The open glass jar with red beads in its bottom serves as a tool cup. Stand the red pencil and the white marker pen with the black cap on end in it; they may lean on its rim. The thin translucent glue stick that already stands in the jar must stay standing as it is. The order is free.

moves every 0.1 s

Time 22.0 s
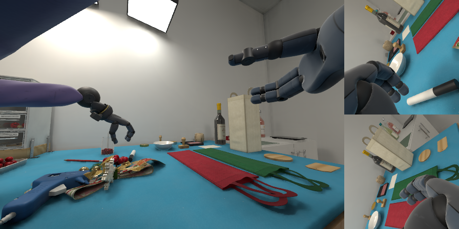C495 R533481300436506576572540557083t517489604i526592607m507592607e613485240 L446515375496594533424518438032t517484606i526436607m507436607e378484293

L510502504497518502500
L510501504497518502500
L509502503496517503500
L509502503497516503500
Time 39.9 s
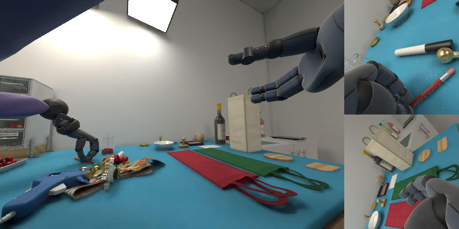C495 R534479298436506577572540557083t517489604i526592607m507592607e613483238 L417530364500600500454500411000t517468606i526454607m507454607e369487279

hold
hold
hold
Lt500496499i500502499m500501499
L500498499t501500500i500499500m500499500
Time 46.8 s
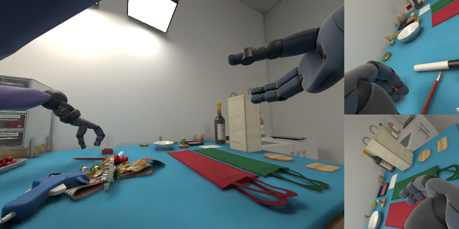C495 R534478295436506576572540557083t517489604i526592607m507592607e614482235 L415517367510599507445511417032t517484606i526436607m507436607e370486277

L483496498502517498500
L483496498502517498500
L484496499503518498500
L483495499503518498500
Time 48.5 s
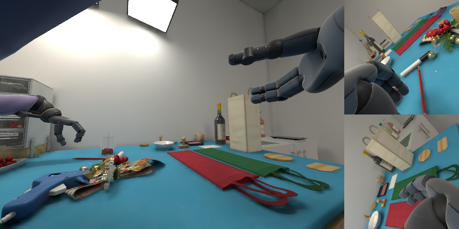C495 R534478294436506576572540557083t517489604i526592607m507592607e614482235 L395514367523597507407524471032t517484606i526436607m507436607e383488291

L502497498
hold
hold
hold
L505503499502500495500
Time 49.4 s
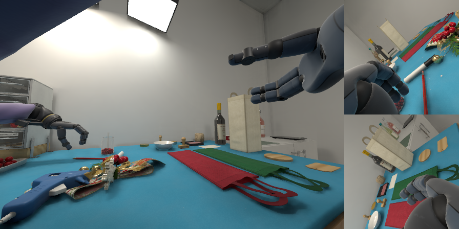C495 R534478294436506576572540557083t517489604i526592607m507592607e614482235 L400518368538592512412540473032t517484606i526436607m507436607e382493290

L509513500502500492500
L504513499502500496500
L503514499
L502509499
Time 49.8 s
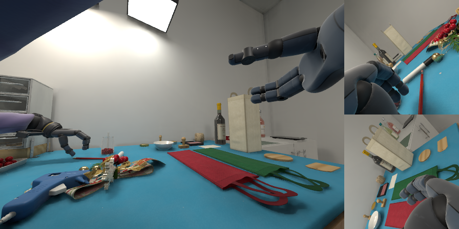C495 R534478294436506576572540557083t517489604i526592607m507592607e614482235 L402525369544589514415547474032t517484606i526436607m507436607e383496290

L501503498500500499500
hold
L501499498
hold
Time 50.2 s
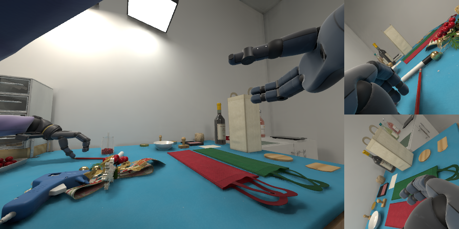C495 R534478294436506576572540557083t517489604i526592607m507592607e614482235 L402526369545588514416547474032t517484606i526436607m507436607e384496291

hold
hold
hold
L501499498
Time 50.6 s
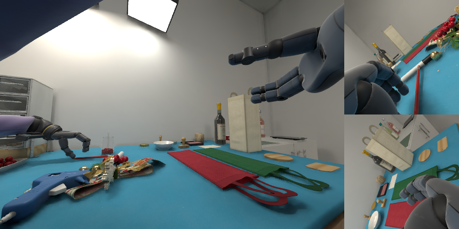C495 R534478294436506576572540557083t517489604i526592607m507592607e614482235 L402526369545588514416547474032t517484606i526436607m507436607e384496291

hold
hold
Lt499500499
hold
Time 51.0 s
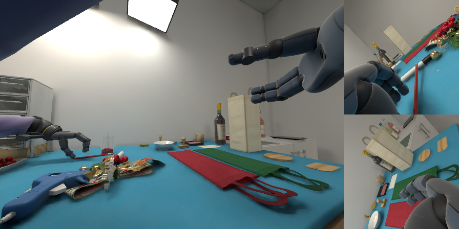C495 R534478294436506576572540557083t517489604i526592607m507592607e614482235 L402526369545588514416547474032t517483605i526436607m507436607e384496291

hold
hold
hold
L501499498
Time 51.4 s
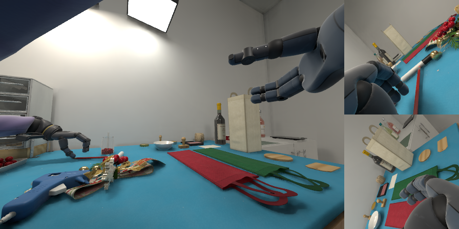C495 R534478294436506576572540557083t517489604i526592607m507592607e614482235 L403526369545588514416547474032t516483605i526436607m507436607e384496291

L501500498
Lt500501501
hold
hold
L504499498
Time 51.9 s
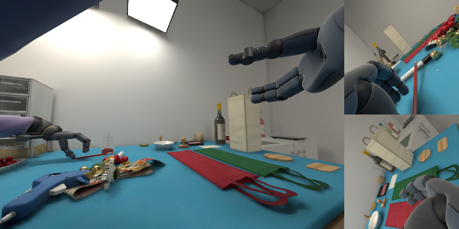C495 R534479298436506577572540557083t517489604i526592607m507592607e614483238 L403527373545588514416547474032t516483606i526436607m507436607e384497295

L507499497
L511500497t501501500
L514500498
L516500498t502501500
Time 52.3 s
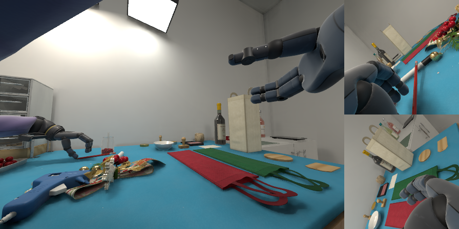C495 R534479298436506577572540557083t517489604i526592607m507592607e614483238 L407527373545588514416547474033t516484606i526436607m507436607e382498293

L516500498
L515500497
L514500497
L509500498
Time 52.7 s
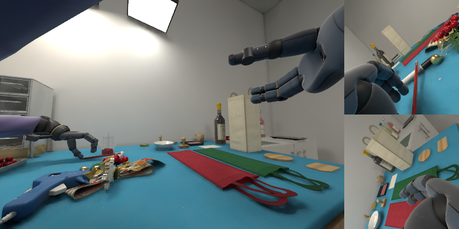C495 R534479298436506577572540557083t517489604i526592607m507592607e614483238 L412527373545588514416547474033t516484605i526436607m507436607e381499292

Lt503500501
L502500498
hold
Lt502500500
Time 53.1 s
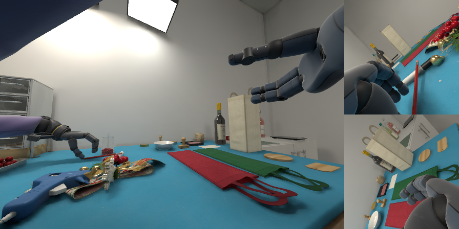C495 R534479298436506577572540556083t517489604i526592607m507592607e614483238 L413527373545588514416547474032t517484606i526436607m507436607e380499292

Lt501500500
Lt499500500
Lt498500500
L500495498t498500499
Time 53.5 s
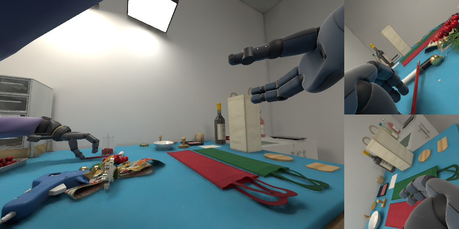C495 R534478294436506577572540557083t517489604i526592607m507592607e614482235 L413527369545588514416547474032t518484606i526436607m507436607e380498287

L500492499
L500485498
L501479497500499501500
L502477495499496502500
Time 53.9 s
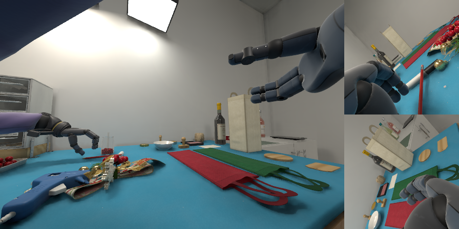C495 R534478294436506576572540557083t517489604i526592607m507592607e614482235 L412522368545588514416547473032t517484605i526436607m507436607e379496286

L504478494498492502500
L506485495498488503500
L508492495497485504500
L509497495496484504500
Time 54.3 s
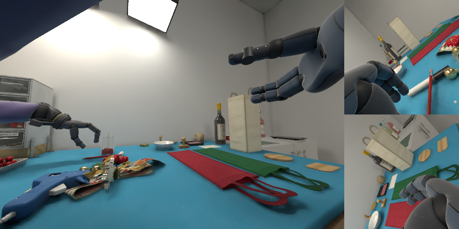C495 R534478294436506576572540557083t517489604i526592607m507592607e614482235 L415516367538591518419542458032t517484605i526436607m507436607e372491279

L509498495496483504500
L509497495497483504500
L509497495497483504500
L509497496496483504500
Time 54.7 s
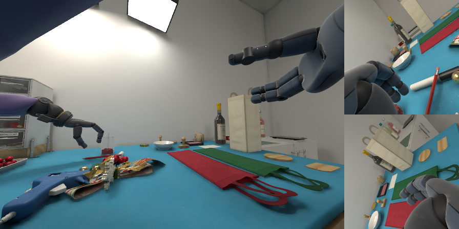C495 R534478294436506576572540557083t517489604i526592607m507592607e614482235 L418515366527594521431534436032t517484605i526436607m507436607e368486273

L508497496496484505500
L508497496497484505500
L509496496497483504500
L509496496496483504500
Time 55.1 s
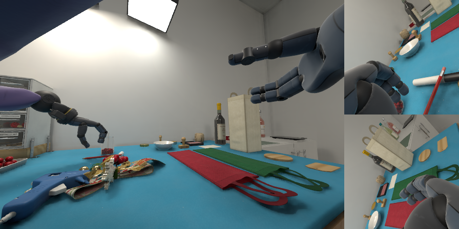C495 R534478295436506576572540557083t517489604i526592607m507592607e614482235 L421515364516597520446526420032t517484605i526436607m507436607e367484272

L508496497496483504500
L508497497497484504500
L508497497498485504500
L506497497498486504500
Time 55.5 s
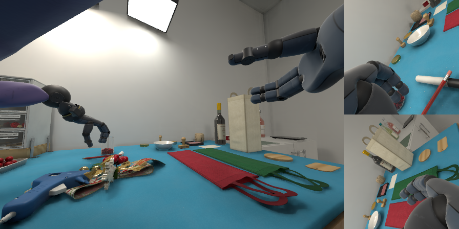C495 R534478295436506577572540557083t517489604i526592607m507592607e614482235 L424514363507598518463519409032t517484605i526436607m507436607e369486275

L506496498498488503500
L505497498498490502500
L505498498498491502500e508503511
L503498498499494502500
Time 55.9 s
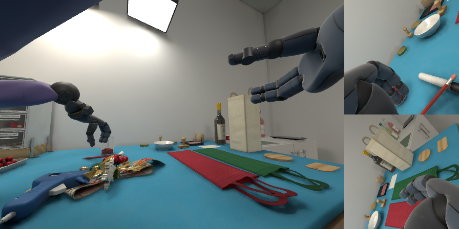C495 R534478295436506576572540557083t517489604i526592607m507592607e613482235 L426514363500599515480514403032t517484605i526436607m507436607e371488278

hold
hold
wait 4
L499498499
hold
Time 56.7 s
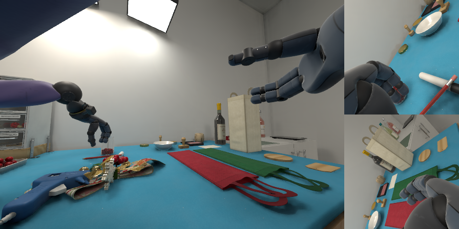C495 R533481300436506576572540557083t517489604i526592607m507592607e613485240 L425516367499599514482514403032t517484605i526436607m507436607e371490283

hold
hold
L498507502496499500500t500496501i500505500m500505500
L496516506492498499500
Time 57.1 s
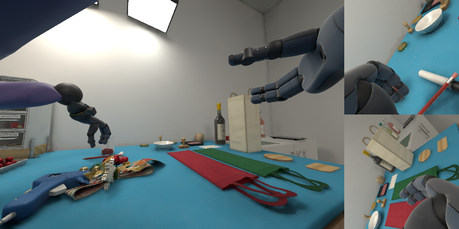C495 R533481300436506576572540557083t517489604i526592607m507592607e613485240 L424519368499599510484510402029t517482606i526438607m507438607e371491284

L496520508491498499500t500496500i500505500m500505500
L497519507493498499500i500502499m500502499
L498518504495498500500t500493498i500505498m500503499
L498516501497499500500t500498500i500502500m500501500
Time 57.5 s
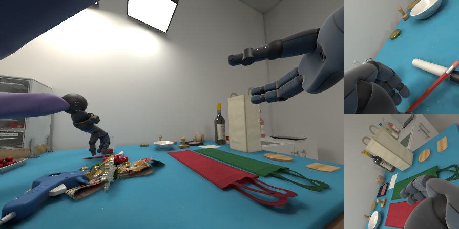C495 R533478298437506577573540556083t517489604i526592607m507592607e613482237 L425525370500600501485501401021t517479605i526442606m507442606e375492288

L499513500t500495499i500504499m500502500
L500511499t501494499i500505499m500502500
L501506499t500502500i500498500m500499500
hold
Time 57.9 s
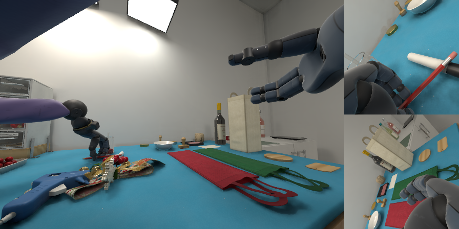C495 R533478297437506577573540556083t517489604i526592607m507592607e613482237 L425530371500600500485500401015t517474605i526444606m507444606e375493287

Li500497501m500497501
hold
Lt500496500i500504500m500504500
Lt500496501i500505500m500505500
Li500505500m500505500
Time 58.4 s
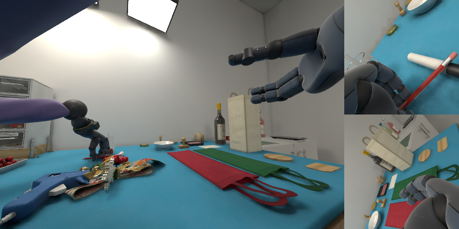C495 R533481300436506576572540557083t517489604i526592607m507592607e613485240 L423532371500600500486500401014t517475605i526446606m507446606e374495287

Lt500497500i500505500m500505500
Lt500495500i500505500m500505500
Lt500495500i500505500m500505500
Lt500495500i500505500m500505500
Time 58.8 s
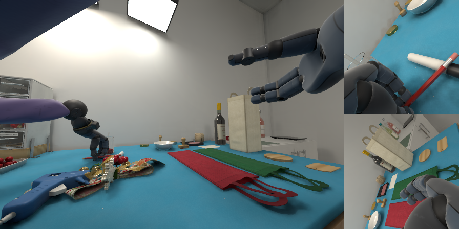C495 R533481300436506576572540557083t517489604i526592607m507592607e613485240 L423532371500600500486500401005t517471606i526451607m507451607e374495287

Lt500499500i500505500m500505500
Lt500496499i500502499m500501500
Lt501489496i500505497m500502498
Lt502482493i500509495m500504497
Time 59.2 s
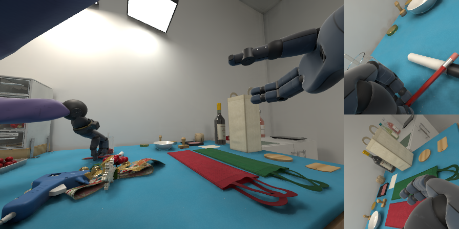C495 R533481300436506576572540557083t517489604i526592607m507592607e613485240 L423532371500600500486500401002t517470606i526452607m507452607e374495287

Lt502482493i500510494m500505497
Li500512494m500506497
hold
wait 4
L500495499
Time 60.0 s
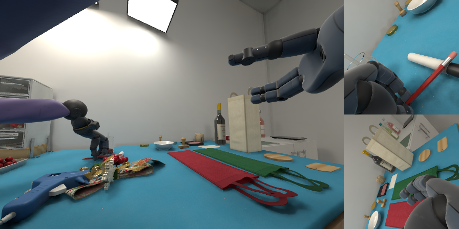C495 R533481300436506576572540557083t517489604i526592607m507592607e613485240 L423532371500600500486500401001t517469605i526452606m507452606e374495287

L500483499
L500470500500500501500
L500459501501500504500
L500453503502500507500
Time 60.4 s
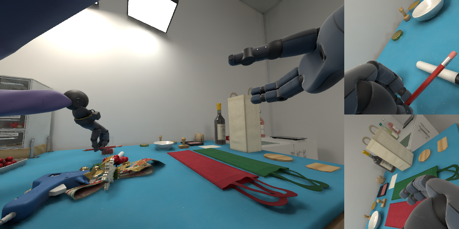C495 R533481300436506576572540557083t517489604i526592607m507592607e613485240 L423521372498600500486500401001t517469605i526452606m507452606e376494289

L500455505502501511500
L499460507503501515500
L499466508504501517500e519490519
L499471508504501518500
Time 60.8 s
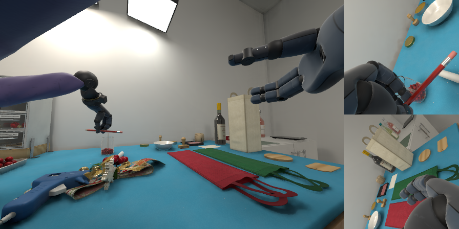C495 R533478298437506577573540556083t517489604i526592607m507592607e613482237 L424502374478597505483501401001t517469605i526452606m507452606e383488297

L499472508504501518500
L499473508504501518500
L499474508504502518500
L499475508504502517500
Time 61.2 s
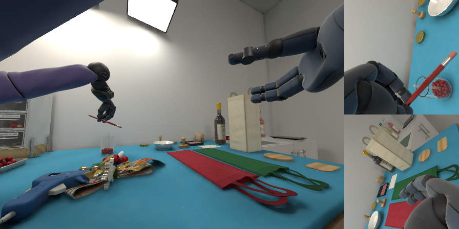C495 R534478294436506577572540557083t517489604i526592607m507592607e613482235 L422490374453588510482502402001t517469605i526452606m507452606e391484298

L499476508504501517500
L498478509504501517500
L498481509504501517500
L498484509504501518500
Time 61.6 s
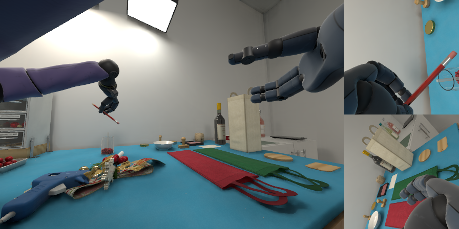C495 R534478294436506577572540557083t517489604i526592607m507592607e613482235 L420481379433572515480502402001t517469605i526452606m507452606e397480301

L498487509504501518500
L498489509504502517500
L498491509504502517500
L498493509504501517500
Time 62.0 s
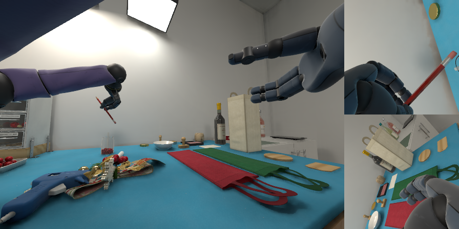C495 R534478294436506576572540557083t517489604i526592607m507592607e613482235 L418476383416551520477502403001t517469605i526452606m507452606e400479303

L497496509504501517500
L497499509503502517500
L497500510503502517500e504500502
L497499509504501516500
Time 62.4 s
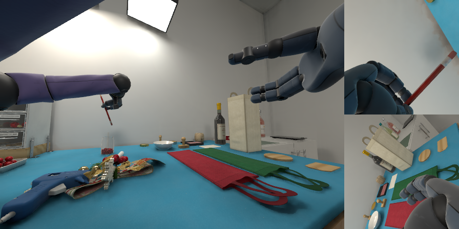C495 R534478294436506576572540557083t517489604i526592607m507592607e613482235 L417475388407527524475500403001t517469605i526452606m507452606e401479304

L497499508504501514500
L497502507503501513500
L497509505502501510500
L498516503502501508500
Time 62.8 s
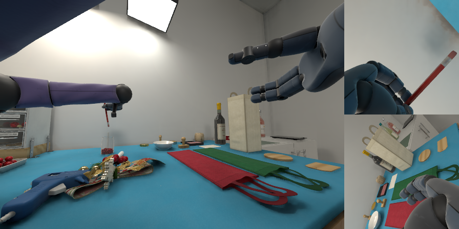C495 R534478294436506577572540557083t517489604i526592607m507592607e613482235 L415477392404507526474500403001t517469605i526452606m507452606e402481304

L499518501
L500517500
L500510499500500500500
Lt500484494m500507497
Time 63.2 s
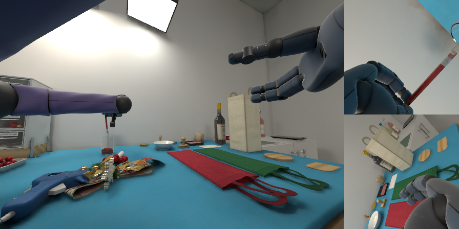C495 R534478294436506576572540557083t517489604i526592607m507592607e613482235 L415484393404503526474500404001t517469605i526452606m507452606e401484304

L500498498
hold
L500499498500500501500
L501506497501498504500
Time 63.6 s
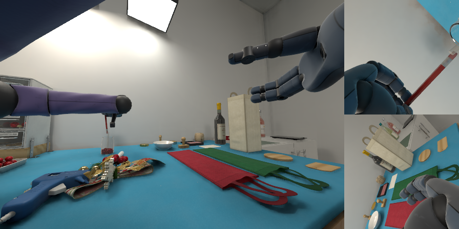C495 R534478294436506576572540557083t517489604i526592607m507592607e613482235 L415484393404503526474500404001t516469605i526452606m507452606e401484304

L503514496502496508500
L504522497502496508500
L504525497501497506500
L502526497501499504500
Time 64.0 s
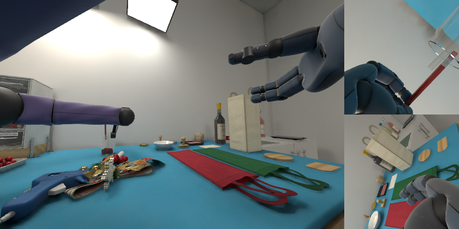C495 R534478294436506576572540557083t517489604i526592607m507592607e613482235 L416493392403492521479499402001t516469605i526452606m507452606e404489305

L502523497e506508501
L501517498
L501511498500500500500
L500510499
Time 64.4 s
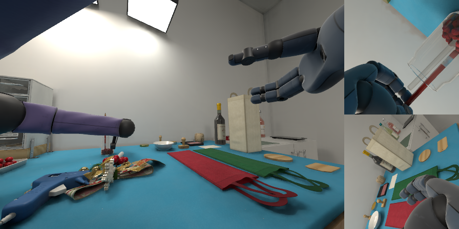C495 R533481300436506576572540557083t517489604i526592607m507592607e613485240 L415504396403490521479500402001t516469605i526452606m507452606e404495310

L500508499
L500504498
hold
L500498499
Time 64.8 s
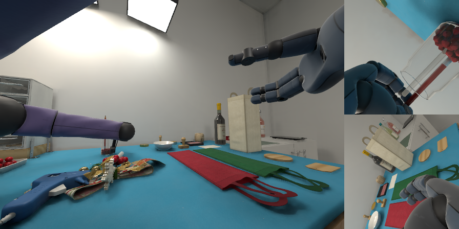C495 R533478297437506577573540556083t517489604i526592607m507592607e612482237 L417505396403490522478499402001t516469605i526452606m507452606e405494309

hold
hold
hold
hold
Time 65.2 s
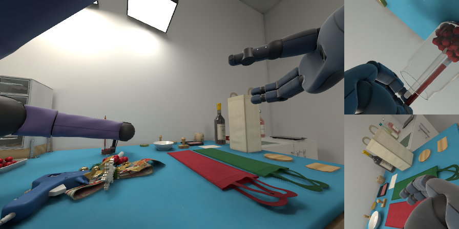C495 R533478297437506577573540556083t517489604i526592607m507592607e612482237 L417505396403490522478499402001t516469605i526452606m507452606e405494309

hold
Lt502484494
hold
hold
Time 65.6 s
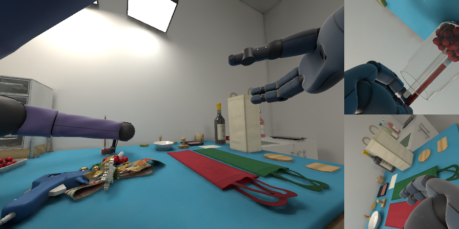C495 R533478297437506577573540556083t517489604i526592607m507592607e612482237 L417505396403490522478499402001t517469605i526452606m507452606e405494309

hold
hold
hold
hold
